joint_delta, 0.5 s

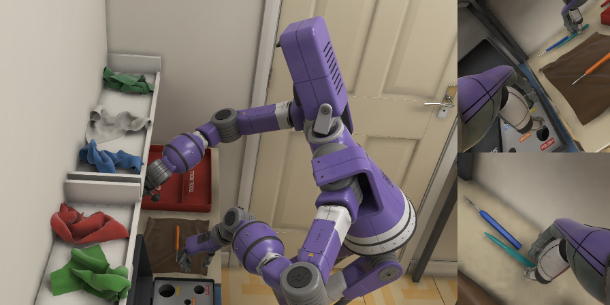R joints 98 17 -89 59 42 -50 58, 680 -60 21, 0 0 -100, 100 4 0, 21, tips 15 29 124, 21 65 125, 4 65 125, -13 65 121. L joints 92 69 -84 136 33 -69 72, 435 198 113, 0 0 -100, -100 7 0, 30, tips 16 -24 125, 21 -69 125, 4 -69 125, -13 -70 122. Torso joints 376. Base. Camera 472 1266 1305, -7 -80 -59, -100 1 9

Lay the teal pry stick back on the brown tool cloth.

R496496500492496506500501t499500500m500500500r500499500 Lt500500500i501500500m500500500r500500500 B500500500
